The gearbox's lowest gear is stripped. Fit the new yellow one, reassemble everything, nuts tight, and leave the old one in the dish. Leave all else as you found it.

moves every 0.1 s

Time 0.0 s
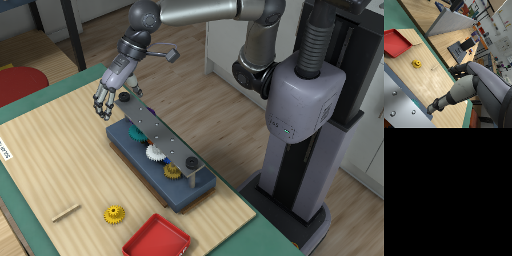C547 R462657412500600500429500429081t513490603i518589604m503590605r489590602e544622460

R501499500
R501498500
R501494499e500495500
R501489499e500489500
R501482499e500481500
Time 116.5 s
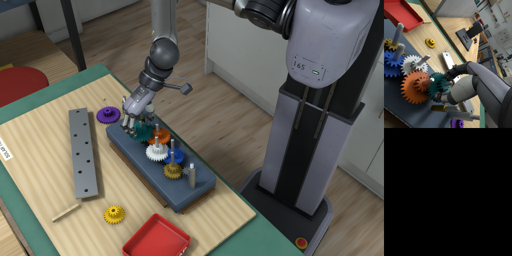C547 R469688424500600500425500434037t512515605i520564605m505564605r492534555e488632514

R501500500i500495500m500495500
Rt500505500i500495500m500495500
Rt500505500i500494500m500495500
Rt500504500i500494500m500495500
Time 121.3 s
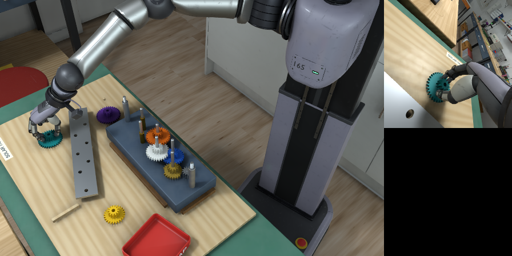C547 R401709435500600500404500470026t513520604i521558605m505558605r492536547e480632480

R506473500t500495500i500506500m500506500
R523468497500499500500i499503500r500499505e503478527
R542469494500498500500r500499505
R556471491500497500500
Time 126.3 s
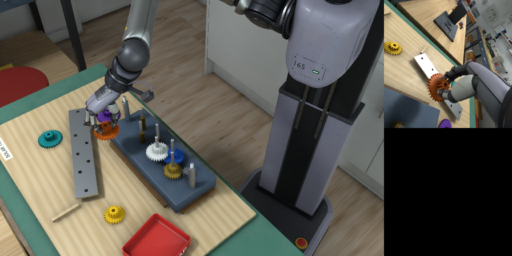C547 R448680417500600501409501458018t512523604i520553605m505554605r491535547e485614497

R444531491
R444531491
R444531490500499501500
R446530490
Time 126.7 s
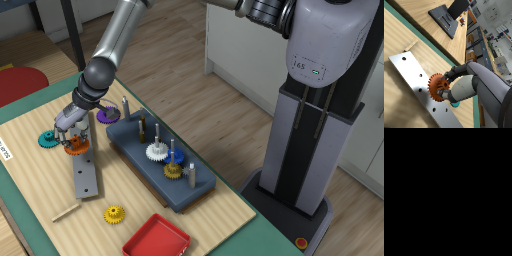C547 R428691414501600500410501457018t512523604i520553605m505554605r492536547e482617485

R448531490500498501500
R455532492
R467533495
R480530497
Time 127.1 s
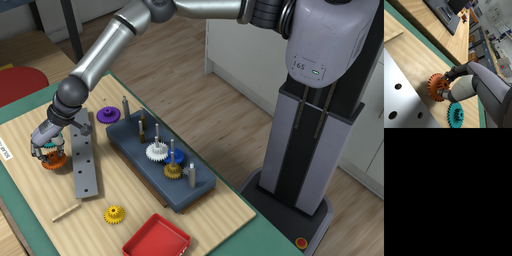C547 R410703411500600501410501456018t512523604i520553605m505554605r492536547e481628470

R492524498
R498516499
R501508500t502513496i499492497m500495498
hold
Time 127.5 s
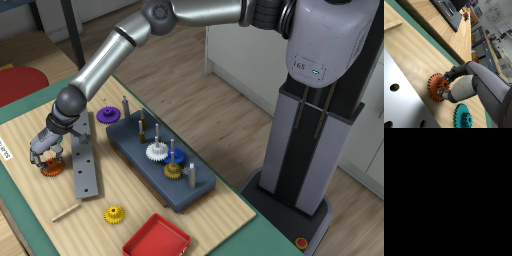C547 R409709410500600500410500456018t512523604i520553605m505554605r492536547e481634466

hold
Rt502510498i498494499m500496499
R502498500t500504500i499498500m500499500
Rt500499500i500501500m500501500
Rt500498500i500502500m500502500
Rt500497500i500503500m500503500
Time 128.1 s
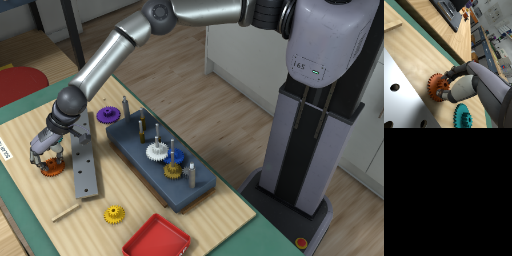C547 R409709410500600500410500456022t512521604i521555606m505556605r492536547e481634466

R501497500t500496500i500504500m500504500
R501486500500499500500t500494500i500510500m500508500r500499504
R504474500i500507500m500506500r500498505e499486513
R518467501500497500500r500498506
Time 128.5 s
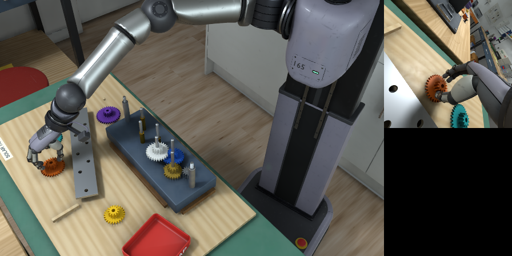C547 R409705410500600500411500455035t512515604i521563606m505563605r492535550e481632468

R534466501500496500500r500499505
R549468501500495500500
R557471501500495500500r500500502e504470539
R560473501500495499500
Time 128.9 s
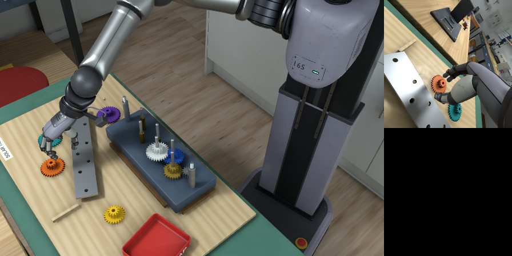C547 R423694410499600500413499450037t512514604i521564606m505564605r492534555e481620480

R561474501500494499500i499500500
R561473501500494499500
R561474500500494500500
R561474500500494500500
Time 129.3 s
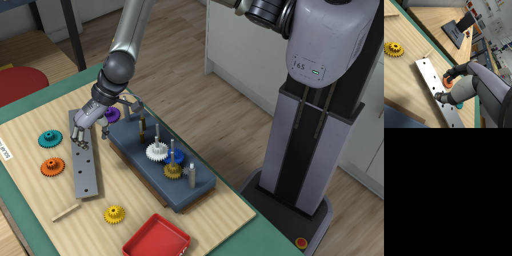C547 R444685411499600500417499444037t512514604i520564606m505564605r492534555e484614492

R561474500501494499500
R561474500501495499500e505498519
R560477501501495499500e505497514
R556490501500494500500
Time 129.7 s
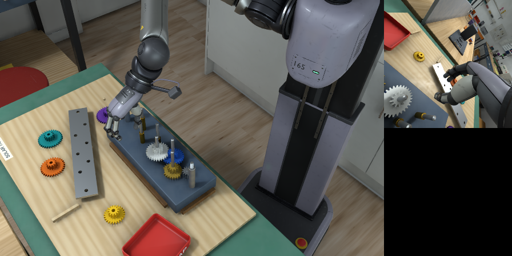C547 R465676411499600500421499439037t512514604i520564606m505564605r492534555e486613499

R549507500500494500500
R536528500501494499500
R523541499501495499500
R512543499
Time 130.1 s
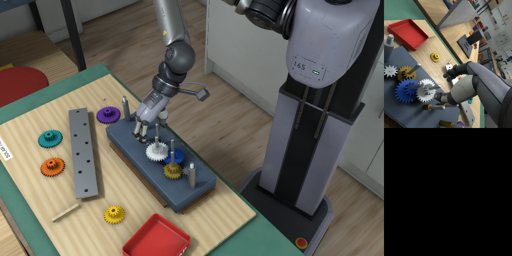C547 R478683411500600500425500434037t512514604i520564606m505564605r492534555e485613497

R506536500500498500500
R503523500
R502510500500499500500
hold
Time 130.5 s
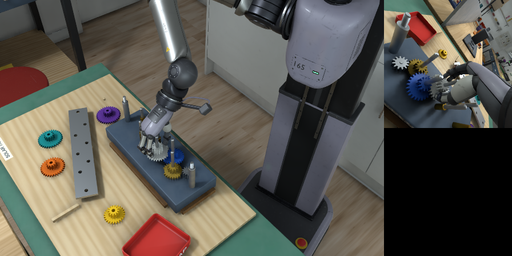C547 R480693411500600500426500432037t512514604i520564606m505564605r492534555e484615493

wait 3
R500500500
R500500499
hold
R500499499
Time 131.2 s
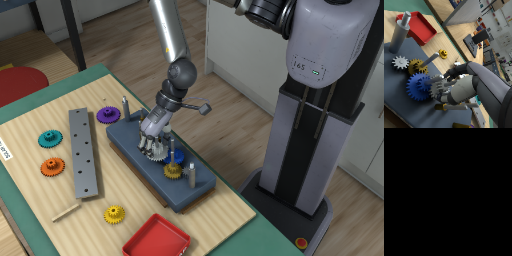C547 R480693411500600500427500432037t512514604i520564606m505564605r492534555e484615493

hold
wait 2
R501500501t501505500i500494500m500495500
R502500501500501500500
R502500501t500505500i500493500m500495500
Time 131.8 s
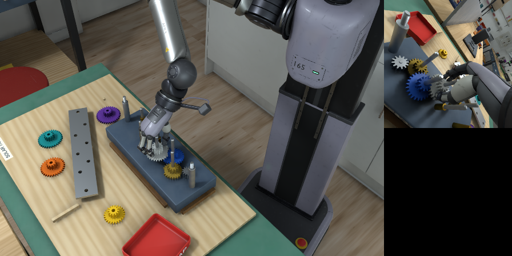C547 R479693411500600500426500432033t512516605i520561606m505562605r492534555e484615494

Rt500504500i500493500m500495500
Rt500504500i500493500m500495500
Rt500504500i500498499m500495500
Rt500499500m500497500
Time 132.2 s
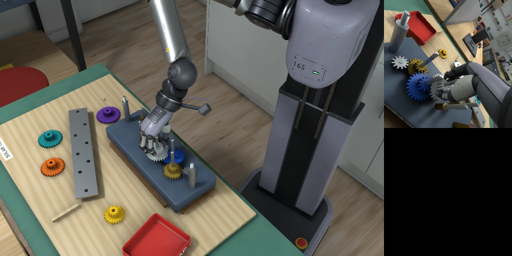C547 R480693411500600500426500433022t513521605i520555606m505555606r492534555e484615494

Rt501508498i499493498m500497499
Rt501514496i499489497m500495497r500500497
Rt501515496i499489497m500494497
R501497500t501515496
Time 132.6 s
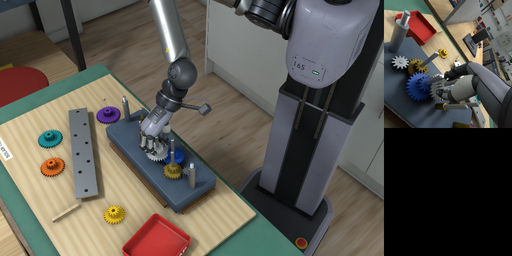C547 R480693411500600500426500433019t513522604i520554605m505554605r492534554e484615494

R501493500m500494498r500500498
R501483500r500500498
R501472500r500500498
R501461500
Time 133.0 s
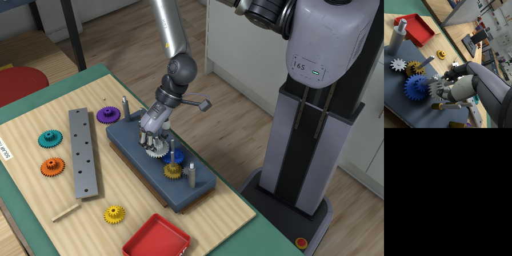C547 R480688411500600500426500433018t512523604i521553605m505554605r492534551e485614495

R501455500500501500500t502514496r500500498e506493515
R500451499500503500500
R497454497500505500500
R483474487500508500500r500501499
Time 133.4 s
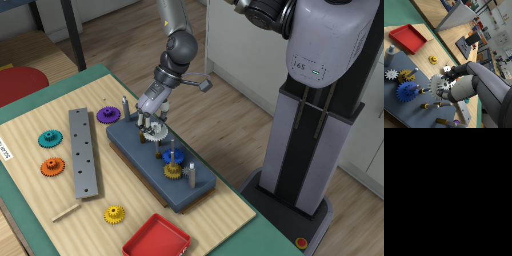C547 R479674411500600500425500434018t513523604i521553605m505554605r492534549e487611499

R470500478500509500500
R466527474500510500500
R469543476500510500500t502515496i498490498r500501499
R473551480500511501500t502517495i498489497m500493497
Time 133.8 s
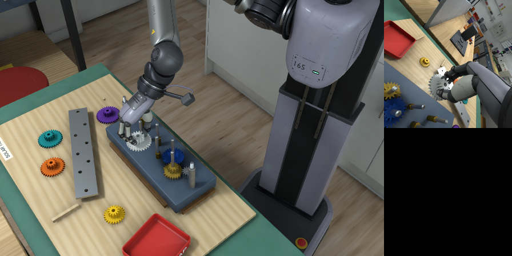C547 R468677403500600500417501444018t513523604i521553605m505554605r492535548e486607488

R476554483500511501500t503519494i497488497m500492497e491519459
R478554484499510501500t503520493i497488495m500491496r500501499e492524460
R479553484499509500500
R482546486499508500500
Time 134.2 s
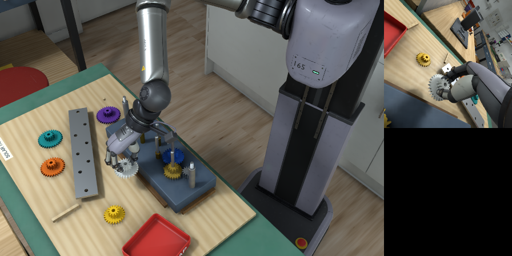C547 R461694398500600501411500454017t513523604i520553606m505553605r492536547e483614473

R486539489500507501500
R492528494500505501500
R497520498
R500511500t502516495i498489497m500494498
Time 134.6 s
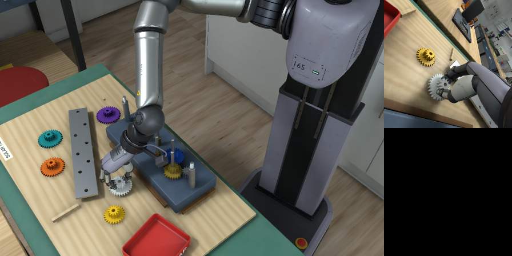C547 R456708394500600501408500461017t513523604i520553605m505553604r492536547e483620465

Rt501513496i499491497m500495498
hold
hold
Rt501514496
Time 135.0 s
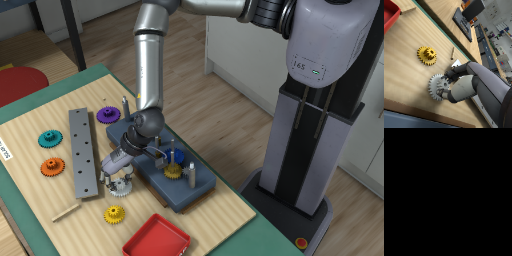C547 R456709395500600500408500462018t513523604i521553605m505554605r492536547e483620464

Rt501511497i498493498m500496498
R501499500500501500500t500504500i499498500m500499500
Rt500499500i500501500m500501500
R501498500t500498500i500502500m500502500
Rt500497500i500503500m500503500
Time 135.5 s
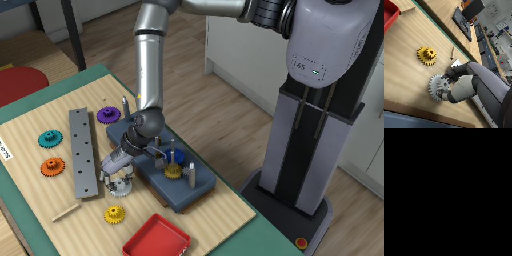C547 R456709395500600500407500462022t513521604i521555606m505555605r492536547e483620464

Rt500496500i500504500m500504500
R501497500t500493500i500510499m500509500r500499504
R502486500t500495500i499507499m500507500r500497505
R505472502i499504500m501504500r500498506
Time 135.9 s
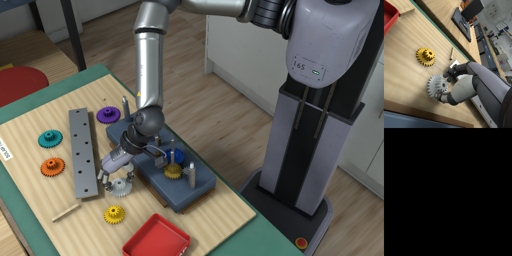C547 R456707395500600500407500462037t513515604i520564605m505564605r492534551e483619465

R517459507500499500500r500499505
R529452512e503475528
R538449516r500500502e504476532
R542448517500499500500
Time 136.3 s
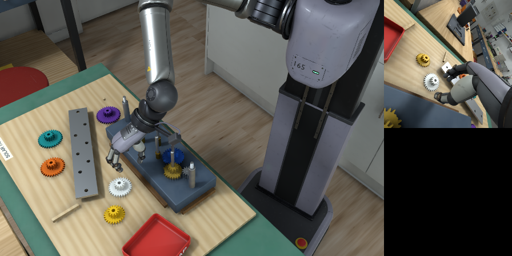C547 R465690399500600500408500462037t513514604i520564605m506564605r492534555e484611473

R544449518t500501500r500500501
R546451518
R550459520501499500500
R551470521
